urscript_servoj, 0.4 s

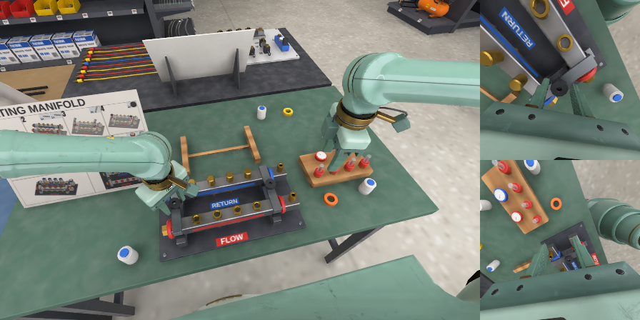R joints 93 68 -101 122 113 -96 10, 371 -302 221, 1 0 -100, -97 26 -1, 48. L joints 86 24 -115 101 100 -76 141, 401 96 99, 0 0 -100, -63 78 0, 41. Torso joints 451. Base. Camera 106 -17 631, 59 -14 -79, -23 -97 0
servoj([1.6277, 1.1804, -1.7643, 2.1362, 1.9771, -1.6834, 0.1679]) # right
rq_move(144) # right
servoj([1.5088, 0.4199, -2.0036, 1.7559, 1.7373, -1.3286, 2.4567]) # left
rq_move(159) # left
set_torso([0.451])
set_base([0.000, 0.000, 0.0000])

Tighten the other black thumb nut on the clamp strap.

servoj([1.6279, 1.1806, -1.7644, 2.1374, 1.9770, -1.6836, 0.1688]) # right
servoj([1.5222, 0.4143, -2.0172, 1.7547, 1.7459, -1.3165, 2.7236]) # left
rq_move(252) # left
set_base([0.000, 0.000, 0.0004])
